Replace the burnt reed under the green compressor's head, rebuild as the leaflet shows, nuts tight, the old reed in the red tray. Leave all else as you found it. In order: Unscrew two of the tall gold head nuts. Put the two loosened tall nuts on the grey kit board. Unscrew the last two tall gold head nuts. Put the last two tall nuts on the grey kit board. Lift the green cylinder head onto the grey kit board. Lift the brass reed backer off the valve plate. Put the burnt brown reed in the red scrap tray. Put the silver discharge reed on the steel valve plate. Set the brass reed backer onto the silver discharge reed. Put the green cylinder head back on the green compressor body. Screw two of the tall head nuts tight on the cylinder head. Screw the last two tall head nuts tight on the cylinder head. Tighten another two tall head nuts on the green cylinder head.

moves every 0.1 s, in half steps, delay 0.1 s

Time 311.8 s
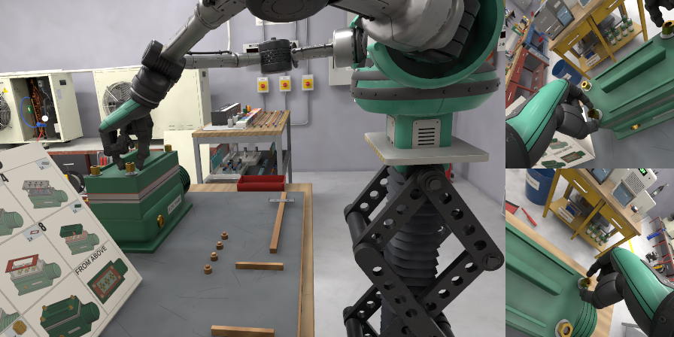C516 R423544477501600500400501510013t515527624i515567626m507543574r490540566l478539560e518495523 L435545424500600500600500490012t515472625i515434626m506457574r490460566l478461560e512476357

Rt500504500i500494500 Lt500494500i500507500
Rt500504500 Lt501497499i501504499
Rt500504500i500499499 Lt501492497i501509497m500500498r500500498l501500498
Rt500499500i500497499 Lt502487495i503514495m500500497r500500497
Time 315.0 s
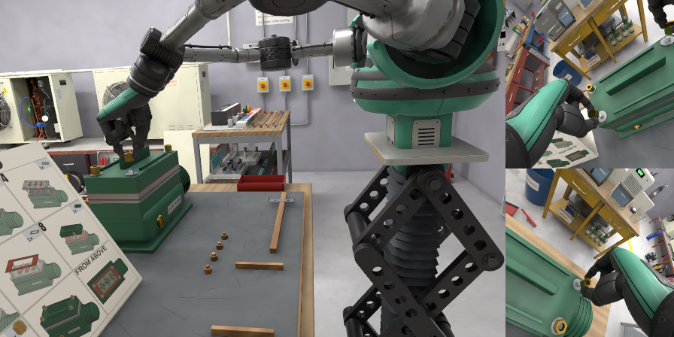C516 R424539478500600500400500510005t515532624i516559626m507545563r490543556l478542551e518493524 L436540424500600500600500490005t515467624i516440625m506455563r490458556l478459551e513474356

R572508538500494500500 L564504466500510500500
R590512547500494500500t503514496e549502600 L575520459500514500500e551512438
R596512550498492498500 L574540457500516500500e552518442
R599518552498492498500 L557566461500518498500
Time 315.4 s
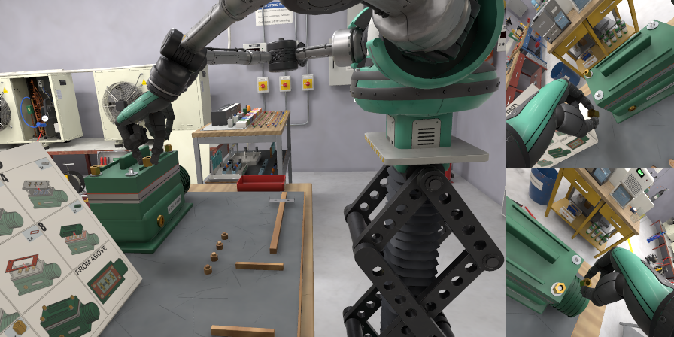C516 R439541485499600501400499506005t515532624i516559626m507545563r490543556l478542551e525494540 L448542417500600500598501482005t515467624i516440625m506455563r490458556l478459551e521476346

R597528552500492498500 L536586470500518498500
R590546549500490498500 L517598477500516498500
R579564545500490498500 L507602481500514500500
R566582535500490498500 L504602483500512500500e496546501
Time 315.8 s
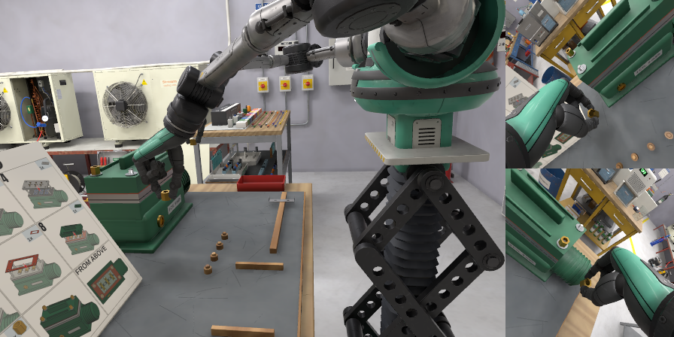C516 R457548496499600500400499499005t515532624i516559626m507545563r490543556l478542551e539497558 L455560411501600500596499471005t515467624i516440625m506455563r490458556l478459551e527482339

R552592527500490498500 L506600483500512500500e496542501
R541602518500492498500 L506592483500512500500e493534505
R533606515500492498500 L504580485500512500500e491524507
R526602512500492498500 L501560492e489520510
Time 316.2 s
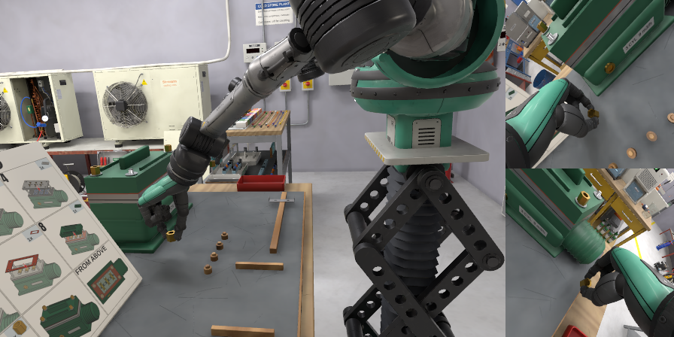C516 R467567501500600500400500493005t515532624i516559626m507545563r490543556l478542551e549503565 L456580408501600500593499463005t515467624i516440625m506455563r490458556l478459551e525490339

R522590513500494500500 L501540496500504502500t504485496m500500499r500499499l500499499
R515568508 L500526498
R511548504500498500500e502512498 L502520498
R504530499500498500500 L500510500
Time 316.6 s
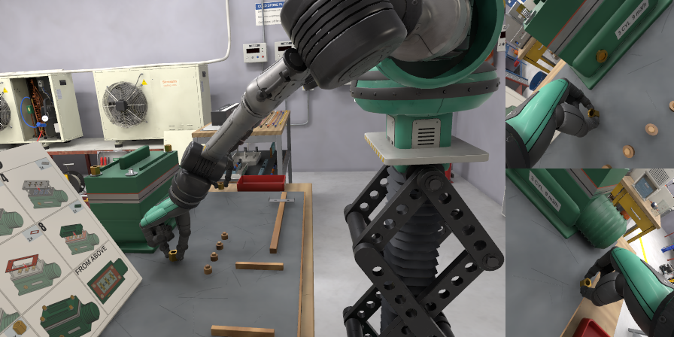C516 R471584503500600500401500490005t515532624i516559626m507545563r490543556l478542551e552509565 L456588406500600500592500460005t516467624i516440625m506455563r490457556l478458550e524494341

R502522500
R500512500
hold
hold
R500504500500500500500t502510497i501489496 Lt501489497i501510497
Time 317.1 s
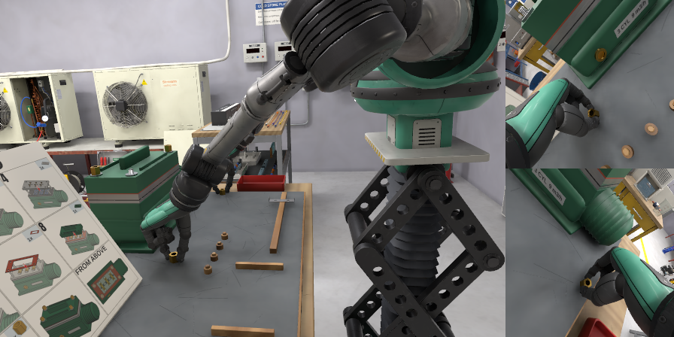C516 R471587503500600500401500489005t515532624i516558626m507545563r490543556l478542551e551510564 L456589407500600500592500460005t516467625i516440625m506455562r490457555l478458550e524494341

Rt500504499i500496499 Lt500496499i500503499
Rt500499500i500501500 Lt500501500i500499500
R500502502500500500500t500499500i500502500 Li500499500
Rt500499500i500502500 Lt501502500i500499500
Rt500498500i500502500 Lt501502500i500498500
R500500500t500495500i500507500m500500502r500499501l500499501 Lt500506500i499494500m500500502r500501501l500501501
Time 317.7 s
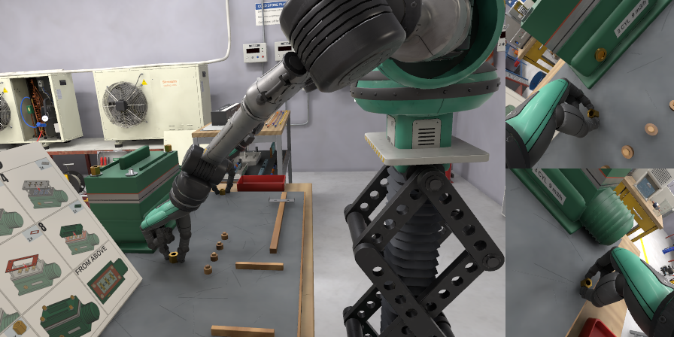C516 R471588503500600500401500489008t515530625i516561626m507545563r490543556l478542551e552510565 L456589407500600500592500460008t516469625i515438625m506455562r490457555l478458550e524494341

Rt500492500i499512500m500500504r500499502l500499504 Lt499508500i499489500r500501502l501503503
Rt500494500i499512499m500499504r500498506l500499503 Lt499506500i499489500m500500505r500501505l500502504
Rt500498500i499509499m499499507r500499504l501499505 Li500491500m500503506r500501504l501502506
Ri500503500m499499507r500498506l501499504 Lm500502508r500501506
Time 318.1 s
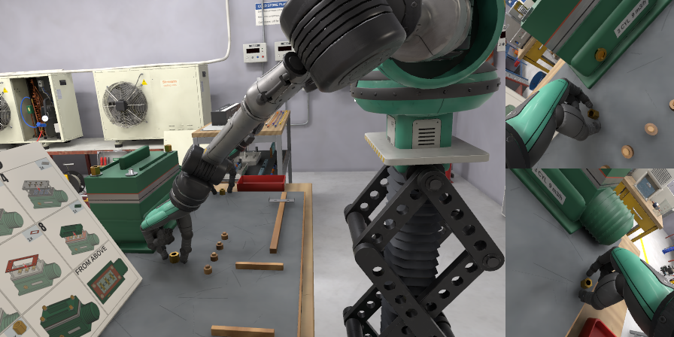C516 R471588503500600500401500489020t515523625i515570626m507545566r490542558l478540554e552510565 L456589407500600500592500460019t515476625i515430625m506455565r490458558l478460553e524495341

Ri500498500r500499505l501499504 Lm500500506r500501505l501500504
R500498500m500500503 L500498500m500499504r500501505
R500488500i500497500 L500488502t500495499i500503500l500500502
R500474500m500500501r500500501l500500501 L501474504500502500500t501490498i501510499m500500499r500500499l500500499
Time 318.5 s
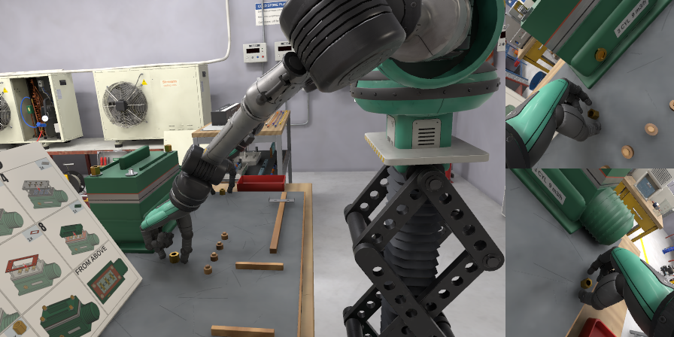C516 R471588503500600500401500489020t515523625i515572625m506543573r490540565l479539559e552510565 L456589407500600500592500460021t515477625i515425625m506457573r490460565l479461558e524494341

R495450497 L499448508500504500500t501485496i502515497m500500497r500500497l500500497e512484488
R489428494500498500500 L497426510500506500500t500504500i500501500m500500501r500500501l500500501e516480486
R480410487500494500500 L496404515500508500500l500500502
R473402480500490500500 L496396515500510500500r500500502l500500502
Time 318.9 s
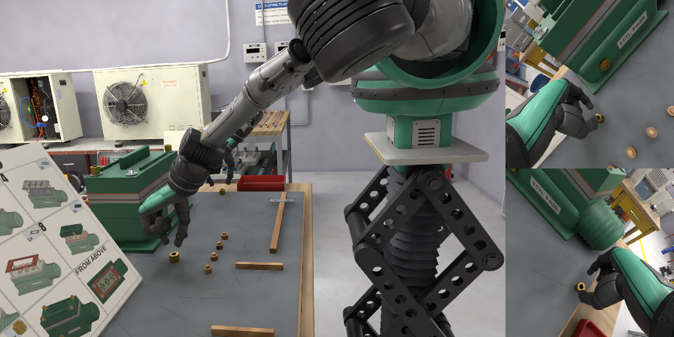C516 R470579502500600500401500488019t515523625i515571625m506543574r490540566l479539560e552507566 L456580408500600500591500458005t516466622i516437624m507457572r490460564l479461557e526492339

R468400474500488500500 L494392517500510500500l500500501
R466402475500488500500e472460488 L494394517500508498500
R464402475500488500500 L489394520500508498500
R461404469500486500500 L479398521500510498500
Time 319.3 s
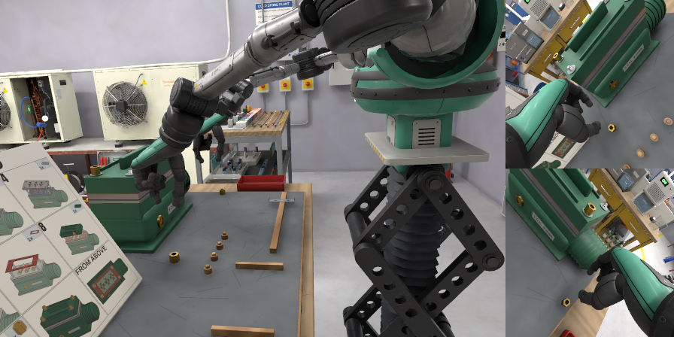C516 R465562498499600500402499482019t515523625i515571625m506543574r490540566l479539560e548500565 L455561411499600500588500453018t515477624i515430625m507457574r490460566l478461559e529485337

R456412460500486498500 L455414527500512500500e474468526
R448424449500486500500 L430434533500512500500e454468545
R440448436500488500500 L410462535500510500500e442480559
R439472428500488500500 L400484535500510500500e436496570
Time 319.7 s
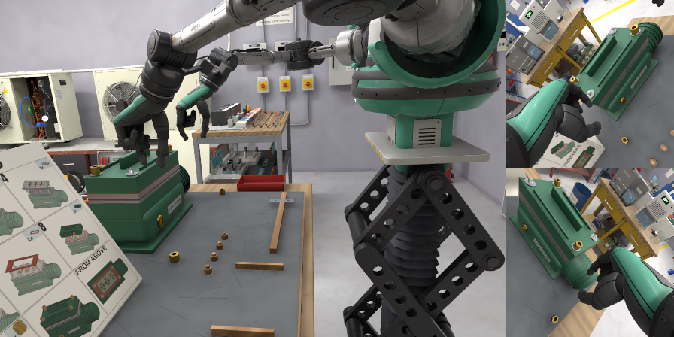C516 R456541490500600500404500471019t515523625i515571625m506543574r490540566l479539560e539494558 L447540417500600500584500446019t515477624i515430625m507457574r490460566l478461560e524479342

R445494429500490500500 L396500534500508500500e435508578
R455506440500492502500 L398500533500508502500e439516582
R472522462 L411504529500508502500e449518578
R487536482498498502500 L427514525500506502500
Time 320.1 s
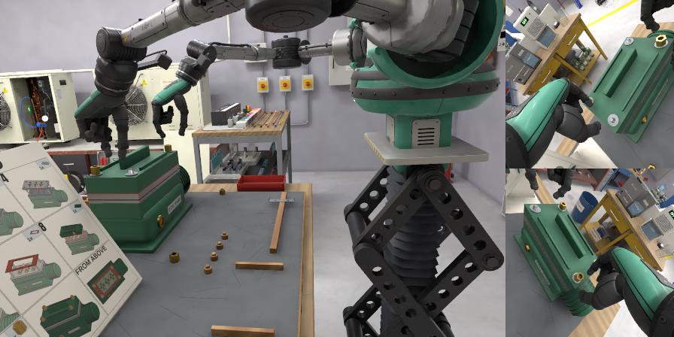C516 R445538476500600500407500464019t515523625i515571625m506543574r490540566l479539560e528492545 L426538424501600500580499440019t515477624i515430625m507457574r490460566l478461560e511480357

R495532497 L450524515500504502500
R500528500 L473536508
R502516500500500500500 L490536499
L498530498
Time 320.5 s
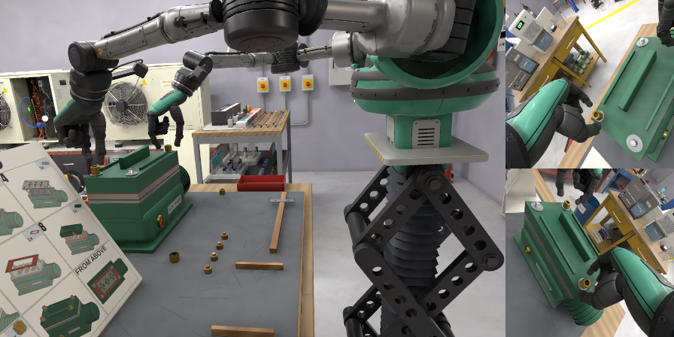C516 R443545474500600499407499464019t515523625i515571625m506543574r490540566l479539560e527496543 L415543428501600500578499437019t515477624i515430625m507457574r490460566l478461560e505485369

L502518498
hold
hold
hold
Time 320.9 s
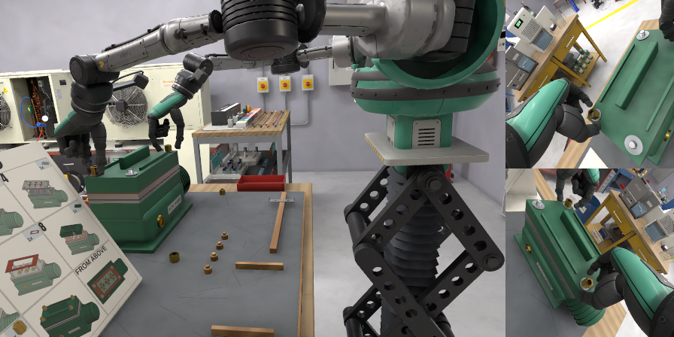C516 R443546473500600500407500463019t515523625i515571625m506543574r490540566l479539560e527496543 L415547427500600500578500438019t515477624i515430625m507457574r490460566l478461560e505487369

R498498502 L500500500
R498496502t500503500i500498500 L500500500t500498500i500501500
R498496502502502500500t500505500i500496500 Lt500496500i500504500
Rt500505500i500496500
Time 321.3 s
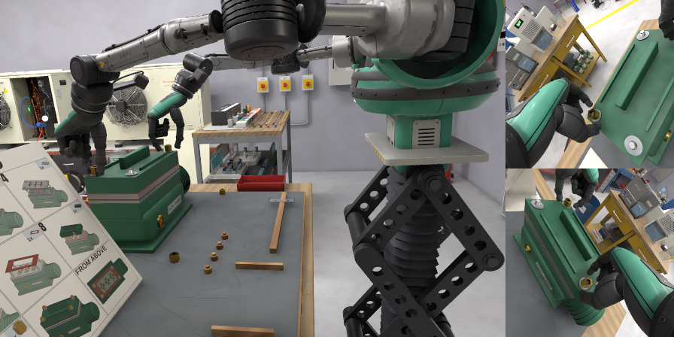C516 R443545474500600500407500464018t515524625i515571625m506543574r490540566l479539560e527496543 L415547427500600500578500438019t515477624i515430625m507457574r490460566l478461560e504487369

Rt500505500i500495500 Lt500497500i500504500
Rt500505500i500495500 Lt500497500i500504500
Rt500504500i500495500 Li500504500
Rt500505500i500495500 Lt500497500i500504500
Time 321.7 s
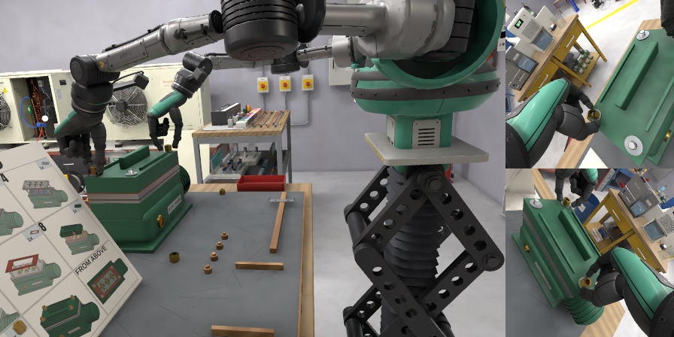C516 R443545474500600501407500464011t515529625i516567625m506543574r490540566l479539560e526496543 L415547427500600500578500438013t515473624i516434625m507457574r490460566l478461560e504487369

Rt500505500i500495500 Lt500497500i500504500
Rt500500499i500495500 Li500504500
Rt501508498i501493498 Lt499497500i500504500
Rt502523491i504478491m500500498r500500498l500500498 Lt499502500
